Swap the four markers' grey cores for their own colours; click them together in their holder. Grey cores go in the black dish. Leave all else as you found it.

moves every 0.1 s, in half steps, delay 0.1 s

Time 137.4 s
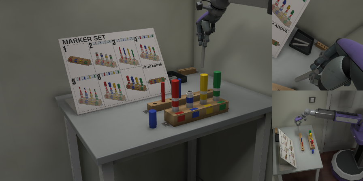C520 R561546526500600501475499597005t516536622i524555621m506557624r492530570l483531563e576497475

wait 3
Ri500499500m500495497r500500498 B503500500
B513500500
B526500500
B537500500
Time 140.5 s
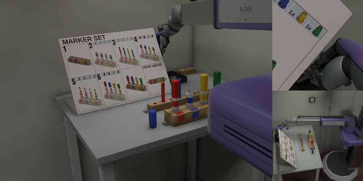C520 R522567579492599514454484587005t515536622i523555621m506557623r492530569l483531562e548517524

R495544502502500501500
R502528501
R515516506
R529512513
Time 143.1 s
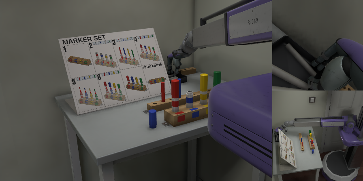C520 R539594592492599515454483587022t515528622i524565623m506565623r492531578l482532570e562543537

hold
R500486500t500501500
R501462498
R504438497
R511418497
R519408494
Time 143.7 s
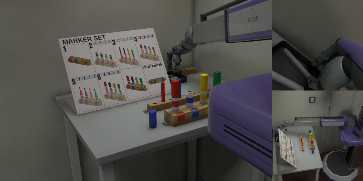C520 R539587592492599515454483587021t516529622i524565623m506566623r492531578l482532570e562537537

R527410492
R528422490
R527438492
R519460494
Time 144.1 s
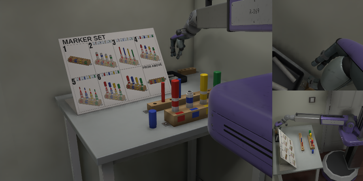C520 R544570590492599515454483587021t516529622i524565623m506566623r492531578l482532570e566522535

R511480497
hold
hold
hold
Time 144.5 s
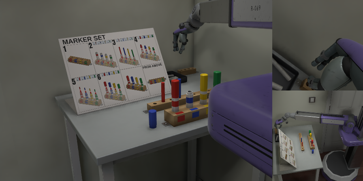C520 R546565590492599515454483587021t516529622i524565623m506566623r492531578l482532570e568518535

B496500500
B485500500
B470500500
B457500500
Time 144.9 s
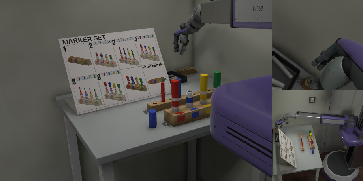C520 R547565587492599515454483587021t516529622i524565623m506566623r492531578l482532570e569518532

B447500499
B442499499
B444499500
B451500500
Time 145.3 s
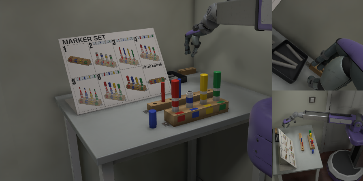C520 R558564565492598515454483587021t516529622i524565623m506566623r492531578l482532570e579517513

B460500500
B475500500
B489500500
hold
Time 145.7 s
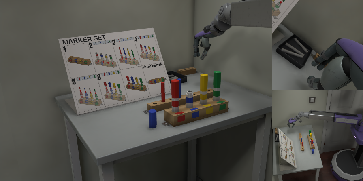C520 R564564552492598515454482587021t516529622i524565623m506566623r492531578l482532570e585518497

hold
hold
hold
R500496470498498499500t499499500i500502500m500502500
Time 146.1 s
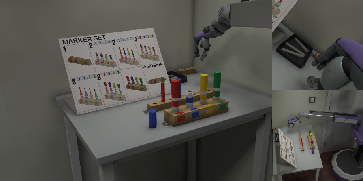C520 R563565552492599515454483587021t516529622i524565623m506566623r492531578l482532570e585518497

R497496442496496498500t499498500i500503500m500503500
R491496414495496497500i500502500m500502500
R484496401491496495500t500499500
R468498397491494495500
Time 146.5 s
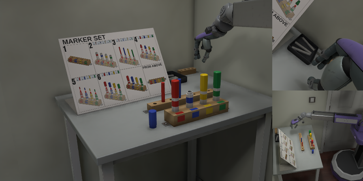C520 R562565540493599512452486586025t515527622i524568623m506568623r492531578l482532570e585517488

R454498403491494495500
R437498410492494494500
R427496420491494495500
R420496428491494495500
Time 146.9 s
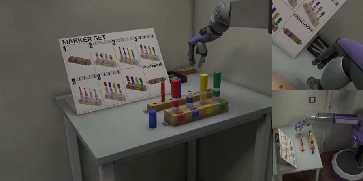C520 R552564520497600507448493585025t515527622i524568623m506568623r492531578l482532570e577515472

R424498435491494495500
R434498445493494496500
R450498458495496497500
R474498477
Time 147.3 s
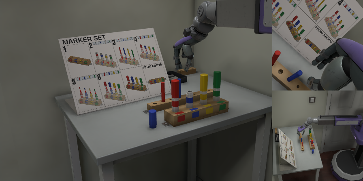C520 R537564508500600501445499583025t515527622i524568623m506568623r492531578l482532570e563513462

hold
hold
hold
hold
R503520499t500502500i500498500m500498500
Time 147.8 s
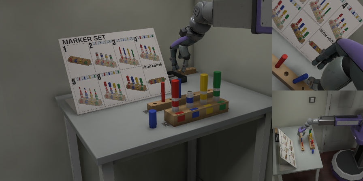C520 R535564506500600501444500583025t515527622i524568623m506568623r492531578l482532570e560513460

R503544499
R503556499
R501552498i500501500
R501536498i500502500
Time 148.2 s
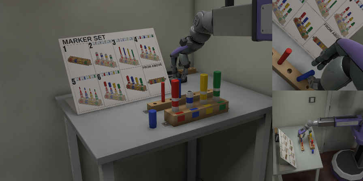C520 R535573506500600501444500583022t515529622i524566623m506566623r492531578l482532570e560519460

R501522498i500501500
Ri500499500
hold
R501498498t500502500i500496500m500498500
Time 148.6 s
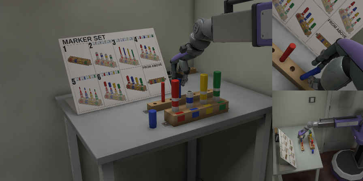C520 R535578506500600501444500583022t515529622i524567623m506566623r492531578l482532570e560524461

Rt500505500i500493499m500495500
Rt500505500i500493499m500495500
Rt500505500i500494499m500495500
Rt500504500i500495499m500495500
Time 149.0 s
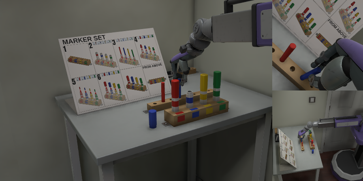C520 R535578506500600501444500583012t515534622i524559622m506561623r492531578l482532570e560524461

Rt500504500i500496499m500495500
Rt500500499i499500500m500495500
Rt500502499i500499500m500499500
Rt500505498i500498499m500499499r500499498l501500499
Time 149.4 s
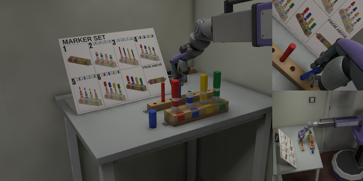C520 R535578506500600501444500583007t515534622i523557622m506557624r492531578l482532570e560524461

Rr500499496l501499497
Rl501499497
Rm500498499r500499496l501500497
Rt501504499r500499496l501500498
hold
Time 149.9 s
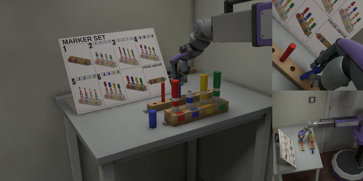C520 R535578506500600501444500583006t515536622i524557621m507557623r492530575l482531567e560524461

R503490499
R503476499
R501454498
R500432500
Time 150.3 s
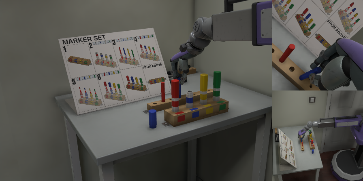C520 R535576506500600501444500583006t515536622i524557621m507557623r492530573l483531565e560522460

R501416498
R502404496
R501410478
R500424448
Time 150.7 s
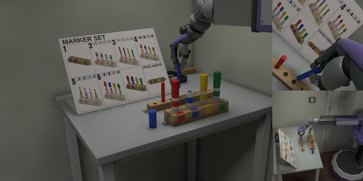C520 R535560506500600501444500583006t515536622i524557621m507557623r492530572l483531565e560509460

R501450421
R502476406
R508496404
R515502408
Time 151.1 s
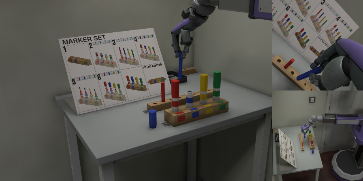C520 R535549492500600501444499583006t515536622i524557621m507557623r492530572l483531565e561500446

R521504423
R521504443
R516502465
hold
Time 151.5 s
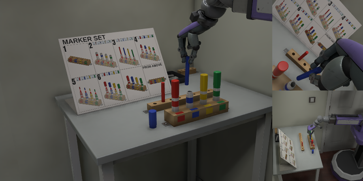C520 R538550476500600501444499583006t515536622i524557621m507557623r492530572l483531565e565501430

hold
hold
hold
R505512498
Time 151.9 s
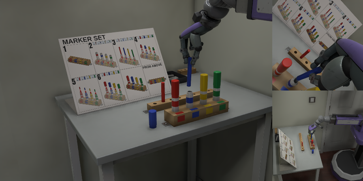C520 R539550474500600501444500583006t515536622i524557621m507557623r492530572l483531565e565501429

R509524500
R507522499
R504514500
R503510499
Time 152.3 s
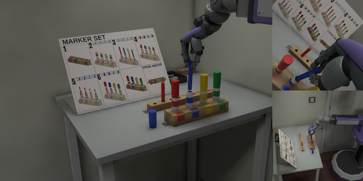C520 R540554474500600501444500583006t515536622i524557621m507557623r492530572l483531565e566504429

R502510501
R500510500
R501508498
R501504498
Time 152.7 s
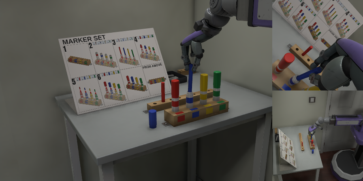C520 R540556474500600501444500583006t515536622i524557621m507557623r492530572l483531565e566506429

hold
hold
R503500499
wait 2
R499510497
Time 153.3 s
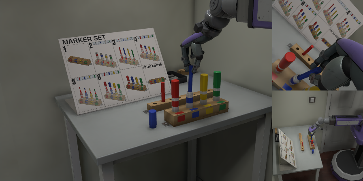C520 R540557474500600501444500583006t515536622i524557621m507557623r492530572l483531565e566506429

R496524495
R495538497
R498546499
R501552498
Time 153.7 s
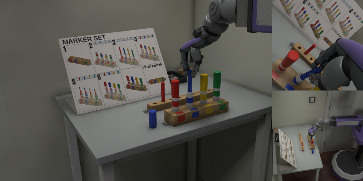C520 R539562474500600501444500583006t515536622i524557621m507557623r492530572l483531565e565510429

R503550499
R503538499
R501524498t500503499i499498500
R501510498t500501500i500499500m500499500r500500499
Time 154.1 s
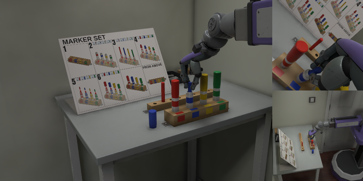C520 R539572474500600501444500583006t515536622i524557621m507557623r492530572l483531565e565518429

Rt500499500i500500499m500501500r500500501
Ri500501500r499500500
Rt500499500i500502500m500501500r500500499
Rt500499500m500502500r500500499
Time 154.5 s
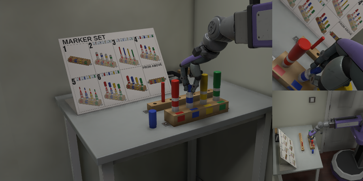C520 R539573474500600501444500583008t515534622i524557621m507558623r492530573l483531565e565519429

Rt500497500i501503500m500503500
Rt500494500i500507501m500507500r500500501l500500502
Ri500508501m500507500r500501503
Ri499507501l500501502
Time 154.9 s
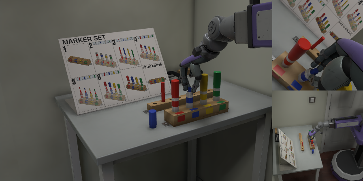C520 R539573474500600501444500583015t515531622i525562622m507562623r492530573l482531565e565519429

Rr499501503l500501502
Ri500501500l500501502
Ri500499500l500501502
Rl500501502
Rl500500502
hold
